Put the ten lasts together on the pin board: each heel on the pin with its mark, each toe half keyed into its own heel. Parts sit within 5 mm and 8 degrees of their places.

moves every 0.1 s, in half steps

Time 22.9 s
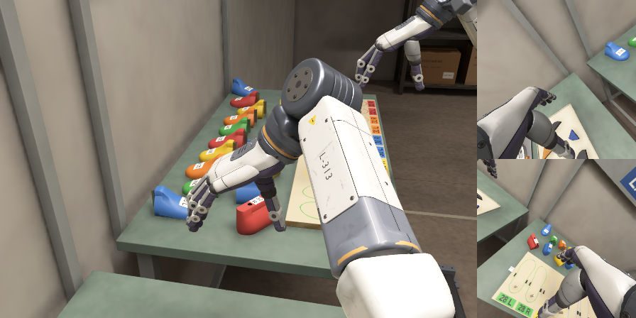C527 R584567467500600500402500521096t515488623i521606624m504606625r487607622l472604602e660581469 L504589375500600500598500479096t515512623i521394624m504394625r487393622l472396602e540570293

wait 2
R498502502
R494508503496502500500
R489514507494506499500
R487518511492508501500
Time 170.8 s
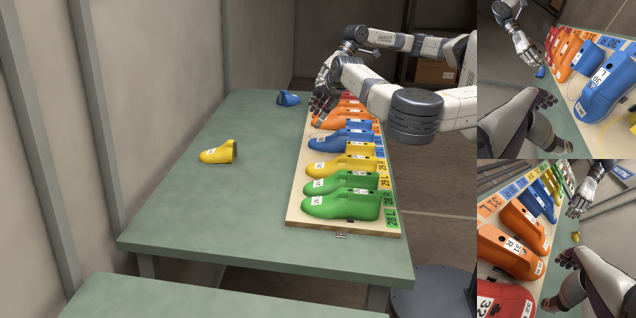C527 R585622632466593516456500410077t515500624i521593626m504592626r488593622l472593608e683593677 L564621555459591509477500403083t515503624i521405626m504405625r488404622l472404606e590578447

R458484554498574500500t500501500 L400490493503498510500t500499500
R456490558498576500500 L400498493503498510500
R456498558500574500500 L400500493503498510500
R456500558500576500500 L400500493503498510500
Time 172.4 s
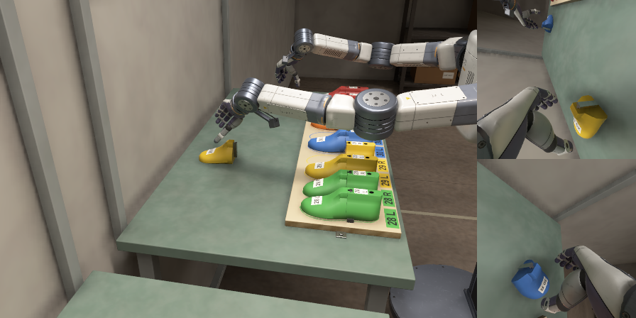C527 R553628678524594525428500570076t515501624i521592626m504592626r488593622l473590609e641598659 L488629549438577512482501402082t516502624i521405626m504404625r488404622l472404606e583591483

R500524500 L498518498
L500506498500500502500
hold
hold
hold
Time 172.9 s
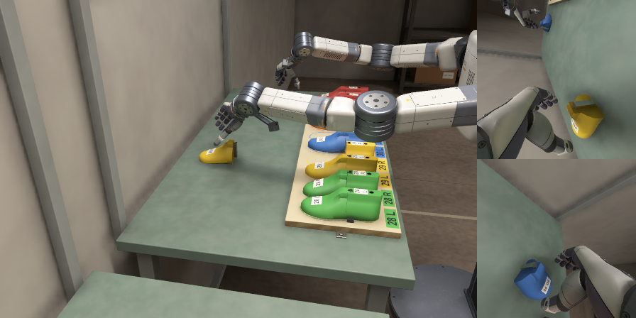C527 R553631678523594525428499570076t515501624i521592626m504592626r488593622l473590609e641599659 L488631548437577512482500402082t516502624i521405626m504404625r488404622l472404606e583592483

hold
R502528500500500498500t500497500i500503500m500504500r500504500l499507497 L500528498
R502556498 L500556498500498500500
R500572498498500498500t500497500 L498574500
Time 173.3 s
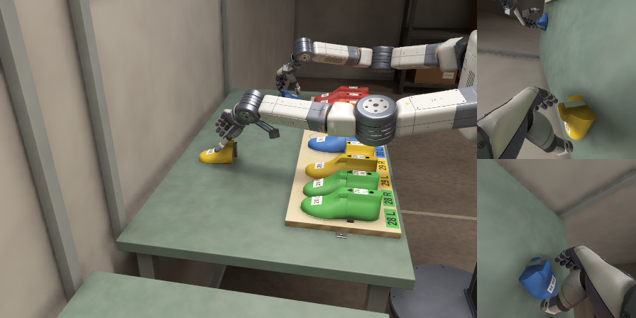C527 R553638677524594525428500570082t515499624i522595626m504595626r488596622l473594608e641602658 L488638548437577512482500402082t516502624i521405626m504404625r488404622l472404606e583595483

R498568500 L498566502
R500550500e506514499 L500548502
R502530498 L502528500
L502510500
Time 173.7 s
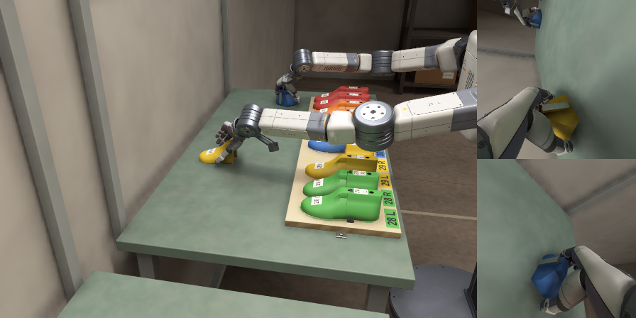C527 R553647677524594524428501570083t515498624i522595626m504596626r488597622l473594607e642605658 L488647548437577511482500402082t516502624i521405626m504404625r488404622l472404606e584600487

R500504500
hold
hold
hold
Rt500512500i499489500m500489500r500489500l500487502 L500500500t499488500i500510500m500512500r500511500l500518503
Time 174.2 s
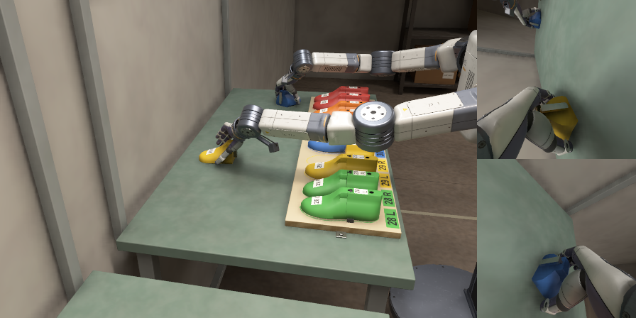C527 R553647678524594524428501570083t515498624i522595626m504596626r488597622l473594607e642605658 L488647548437577511482500402082t516502624i521405626m504404625r488404622l472404606e585600487

hold
Rt500512500i500490500m500489500r500489500l500489501 Lt500489500i500510500m500512500r500511500l500509501
Rt500508500i500499500m500499499r500498500l500505500 Lt500499500i500499500m500499500r500503500l500496500
Rt501525499i500491500m500496499 Lt501482500i500506500m500502500l500494500
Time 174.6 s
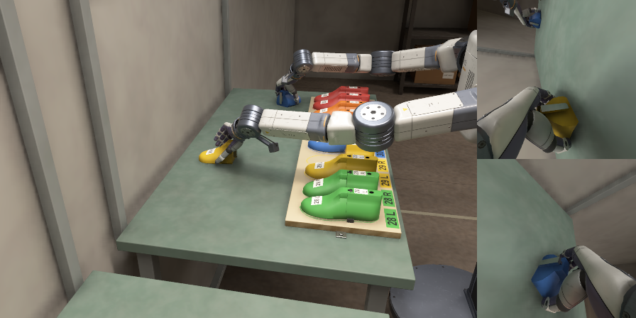C527 R553647678524594524428501570071t515503624i521588626m504589626r488585622l472583610e642605658 L488647548437577511482500402069t515497624i521411626m504414625r488417622l472418609e585600487

Rt502541494i499482499m500491498 Lt502465496i499515500m500507499
Rt503544492i499477499m500487499 Lt503455491i499523498m500512498
Rt503543491i499474498m501484498r500498500l500497500 Li499524498m500513498
R500492500m501483498r500497500 L500494500t504458490i499527497m501516497r500502500l500502500
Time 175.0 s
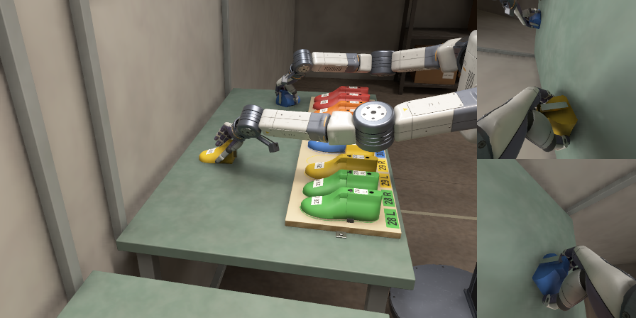C527 R553647677524594524428501570068t515508625i521590626m504591625r488586622l473587610e642605658 L488647548437577511482500402066t514492625i521410626m503412625r488416622l472414609e585600487

R500478500502500502500r500494499 L498484500e496484496
R500450500t503542490 L498462500
R500420498 L500436500500500502500
R506404483500492500500i499473497r500495500 L508418497
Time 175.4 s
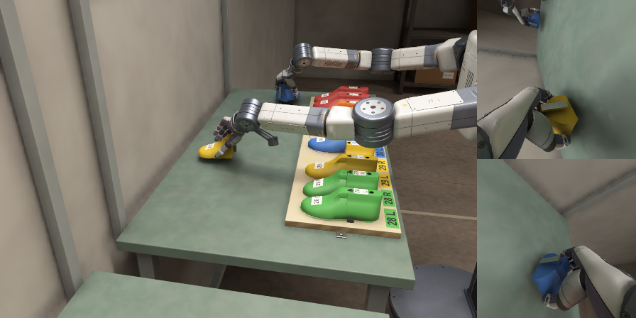C527 R553638677524594525428500569068t516508625i521590626m504591626r487583621l473585610e642602659 L487641548437577511482500402065t516492625i521410625m504413625r488418622l472416609e584596485

R512404459500482500500 L521410494
R519420432500464500500t501542490r500497500 L541418490
R524444408500444500500t501543490r501499500e539486528 L564432487500502500500
R531470397500434500500 L580456482e510472403
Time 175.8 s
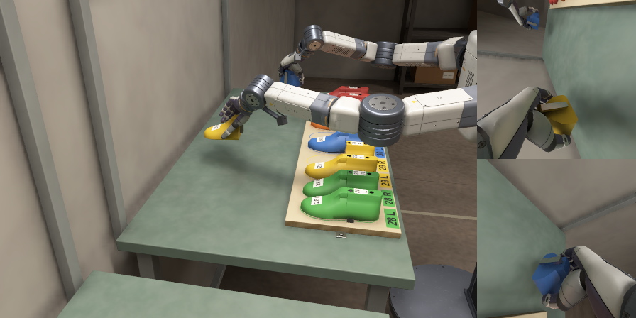C527 R556622665517594530414499550068t516507625i521590625m504590626r487583621l473585610e646598663 L495625547436576511482500402065t516491625i521410625m504413625r488418622l472416609e584590470

R534486389500428498500 L594472484
R532494389500428498500 L598486482t501458490
R530500389498428500500 L598494482500502498500
R530500389498428500500 L596498482
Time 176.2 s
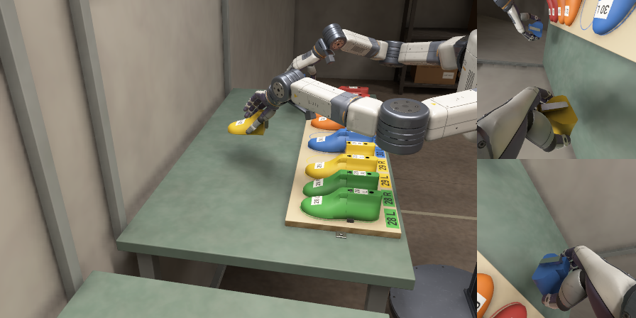C527 R562620643500594535400500502068t516507625i521590625m504590626r488583621l473585610e654599667 L514621543436576511482499402065t515492625i521410625m504413625r488418622l472416609e589586451

R532500389498426500500 L598498484e527488437
R532500391500428500500 L596496482500502500500e528486441
R532500389498428500500 L598498482e530490443
R532500389498428498500 L598500482500502500500e530490449
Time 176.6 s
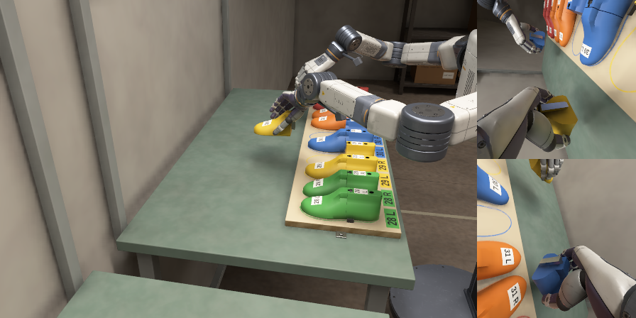C527 R569621621483594531412500453068t516507625i521590625m504590626r488583621l473585610e657600668 L534621540436576512481499402065t515491625i521410625m504413625r488418622l472416609e595584439

R530500391498428498500t500543490r500497500 L596500482
R528500390498426500500 L596498482500502498500
R528500392498428500500 L596500482
R530504393498430500500 L596506482500502500500
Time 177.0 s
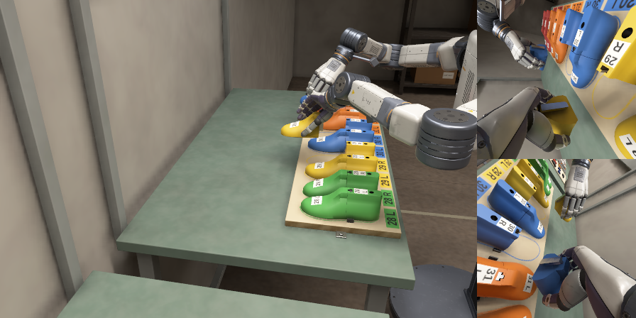C527 R575621598471594519447500415068t515507625i521590625m504590626r487583621l473585610e653602666 L554621537437577513480500402065t515491625i521410625m504413625r488418622l472416609e601583429

R527506396500434500500e458510475 L590508482500502500500
R524516412500450500500e462510476 L574518484
R514530441500474500500 L545528491
R507534471 L520530498
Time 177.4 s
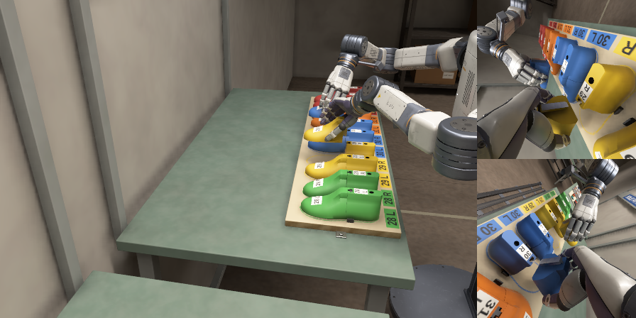C527 R579624580466594508479501402068t515507625i521590625m504590626r487583621l473585610e646604661 L569625534437576513479500402065t515491625i521410625m504413625r488418622l472416609e606586424

R503522490 L506520501
R500506498 L502508500
R502500500498500500500
hold
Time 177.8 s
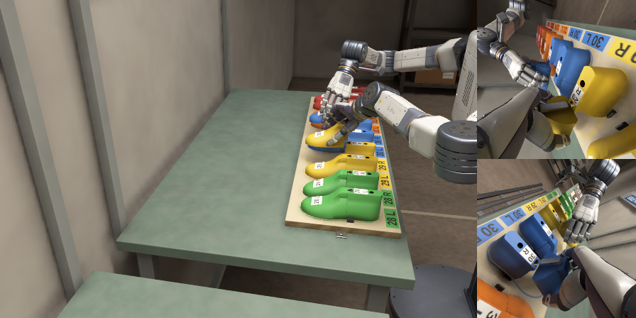C527 R580627579466594507479500402068t515507625i521590625m504590626r487583621l473585610e646606661 L570628534437577513479500402065t515491625i521410625m504413625r488418622l472416609e606587424

hold
hold
hold
R506500503504504502500 L507500495500494500500
R510502505505506507500 L511500489500490502500
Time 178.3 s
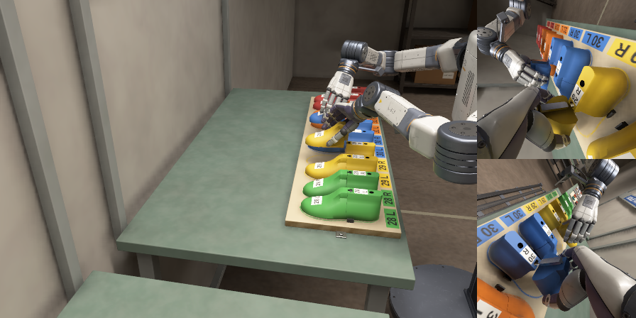C527 R580628579466594508479501402068t515507625i521590625m504590626r487583621l473585610e647606661 L570628534437577512480499402065t515491625i521410625m504413625r488418622l472416609e607587424

R510502503504506504500 L511500489500490502500
R506502501502502502500 L505500494
R502504500 L500504498
R500508500 L500508500
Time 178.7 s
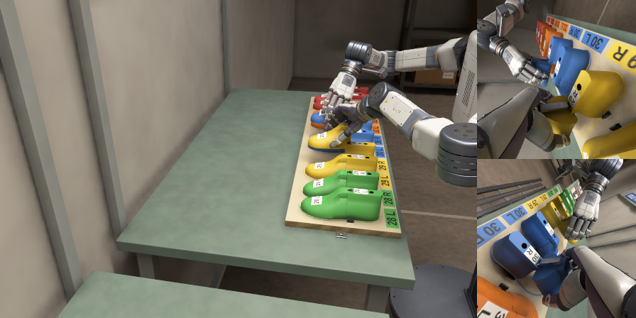C527 R581628580464593511476502403068t515507625i521590625m504590626r487583621l473585610e648606662 L571628532436576509485499401065t515491625i521410625m504413625r488418622l472416609e607588423

R500508500 L502510500
R502508500 L502510500
R502508500 L500510500
R500508500 L500508500
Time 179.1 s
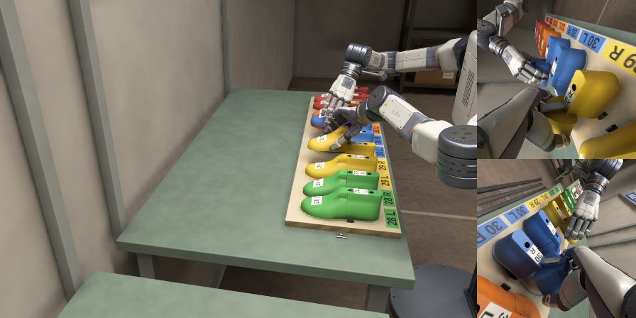C527 R581631580464593511476502403068t515507625i521590625m504590626r487583621l473585610e648607662 L571631532436576509485499401065t515491625i521410625m504413625r488418622l472416609e607589423

R500506500 L500504500
hold
hold
hold
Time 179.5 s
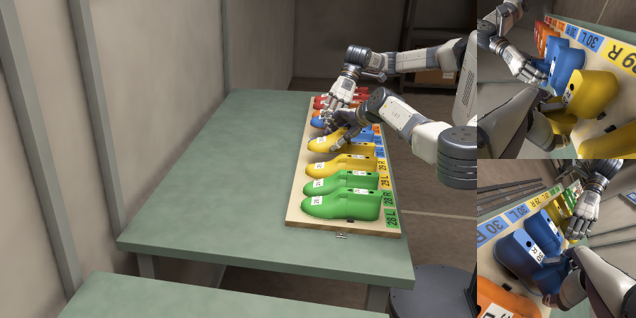C527 R581631580464593511476502403068t515507625i521590625m504590626r487583621l473585610e649607662 L571631532436576509485499401065t515491625i521410625m504413625r488418622l472416609e607590423

R500514498 L502516500502502500500
R500532496500498500500 L502534500
R499544494500494500500 L502548500500504500500
R499544494500492500500 L502546504500506500500
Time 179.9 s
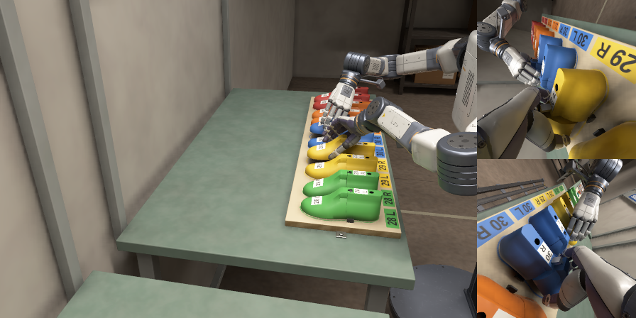C527 R581638579464593510479502402068t515507625i521590625m504590626r487583621l473585610e650610661 L571639532436576511482500402065t515491625i521410625m504413625r488418622l472416609e608592423

R500534496500494500500 L502534504e500510500
R500520498 L502520500e500502502
R500506498
hold
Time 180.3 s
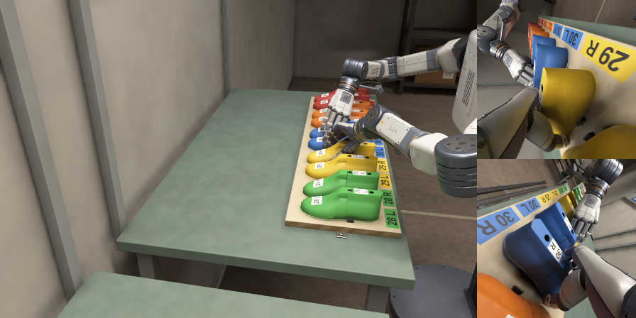C527 R581642579463593509481502402068t515507625i521589625m504590626r487583621l473585610e651612661 L571642533436576512481500402065t515491625i521410625m504413625r488418622l472416609e608594423

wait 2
Rt499522498i500487500m500492499r500499500 Lt500478498i499514500m501508499
R500494500t499500500i500499500m500499500r500499500 L500494500t501500500i500501500m500501500
R500478500t500498500i500502500m500502500r500502500l500502500 L500478500t500502500i500498500m500498500r500498500l500498500
R500456500t500497500i500505500m500504500r500505500l500504500 L500456500t500503500i500496500m500496500r500495500l500495500
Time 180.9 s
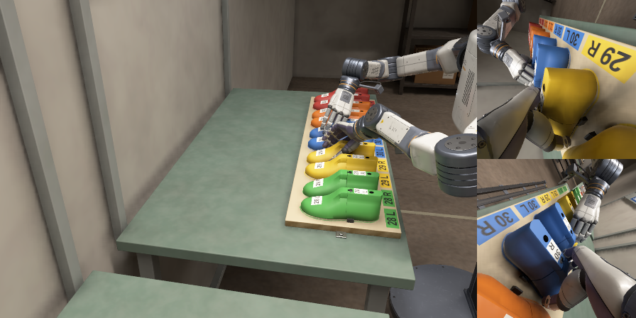C527 R580641579463593509481502402070t515505625i521590625m504590626r487583621l472586610e650611661 L571641533436576512481500402068t515494625i521409625m504412625r488418622l472416609e608593423

R502430500l500504499 L500430500t499503500i500495500r500495500l501498500
R502412500t500495500i499500500m500499500r500506500l500504499 L500412500t500505499i500499500m500499500r500494500l501497500
R500400500t500498500i500496500m500497500l500503499 L500400500t500502500i500504500m500501500
R500400500t500500499 L502400500i500506500l500498500
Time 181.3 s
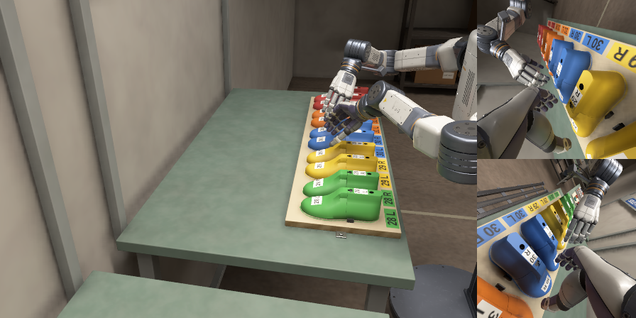C527 R581624579463593509481502402076t515501625i521592626m504592626r487590622l472592608e646604661 L571624533436576512481500402075t515498624i521407625m504409625r488411622l473411609e607585423

R500402500t500502500l500501500 L500402500t500499500i500504500m500501500l500498499
R500414500 L500414500e498458504
R500436500t500501500 L500434500t500499500e497468506
R498458500 L500458500e500476502
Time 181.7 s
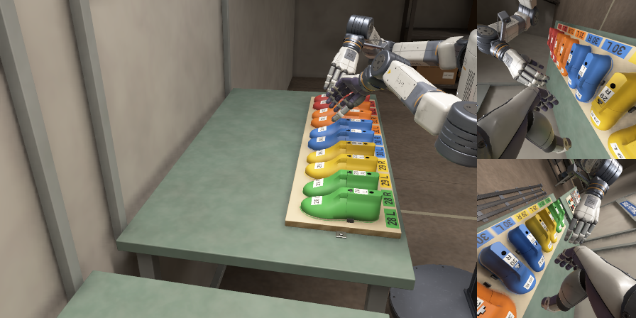C527 R581606579463593509481502402073t515503625i521590626m504591626r487591622l472592608e641596659 L571606533436576512481500402071t515497624i521411625m504410625r488410622l473409608e607577423

R498482500 L500482500t500499500l500501501e500488502
Le500496500
L500500500l500500501
Ll500499500
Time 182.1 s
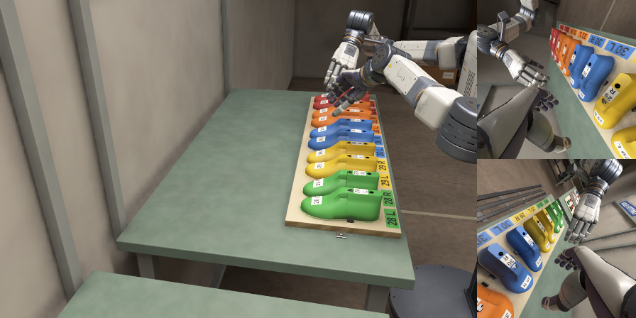C527 R581604579463593509481502402073t515503624i521590626m504591626r487591622l472593608e640595659 L572604533436576512481500402070t515496624i521411625m504410625r488410622l473409609e607576423

hold
hold
hold
hold
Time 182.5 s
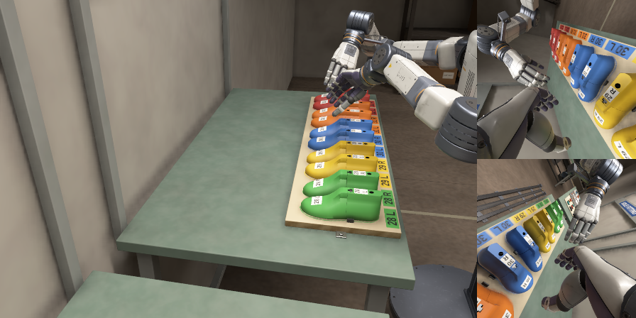C527 R581604579463593509481502402073t515503624i521590626m504591626r487591622l472593608e640595659 L571604533436576512481500402070t515496624i521411625m504410625r488410622l473408608e607576423

hold
hold
hold
hold
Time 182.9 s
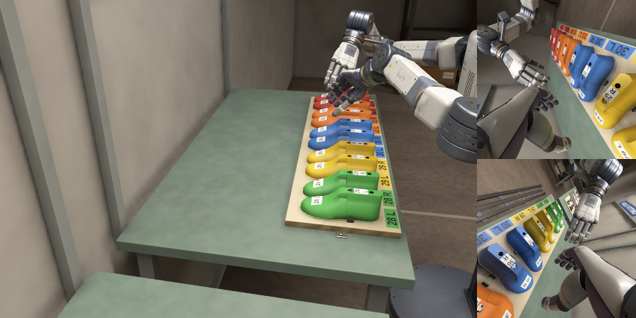C527 R581604579463593509481502402073t515503624i521590626m504591626r487591622l472593608e640595659 L571604533436576512481500402070t515496624i521411625m504410625r488410622l473408608e607576423

done
